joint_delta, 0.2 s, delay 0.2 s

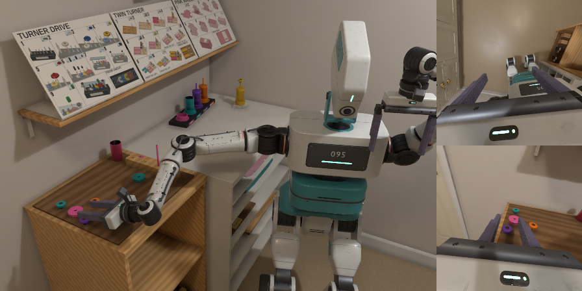R joints 83 77 -98 73 20 -96 -73, 362 -824 78, -24 -94 -25, -97 25 0, 50. L joints 162 30 -107 92 -28 109 -117, 275 133 351, 0 0 -100, 0 -100 0, 128. Torso joints 246. Base. Camera 1291 -242 876, -87 -13 -48, -15 99 0

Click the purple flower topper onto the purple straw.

R481488499469513522514500 L500500500500500500500500 B500500500
